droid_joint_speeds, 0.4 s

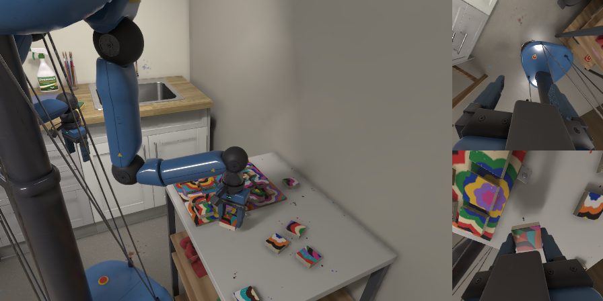R joints 61 -9 117 0 -108 -70, 223 -472 913, 0 0 -100, 16 -99 0, 53. L joints 7 -49 143 0 -94 -7, 148 224 934, 0 0 -100, 0 -100 0, 94. Torso joints 774. Base. Camera -391 -838 1571, 73 47 -49, 56 -83 5

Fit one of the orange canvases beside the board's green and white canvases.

[-0.94, 0.11, -0.08, -0.01, -0.03, -0.23, 0.54, 0.02, 0.00, 0.00, 0.00, 0.00, -0.02, 0.00, 0.000, 0.000, 0.000, 0.000]
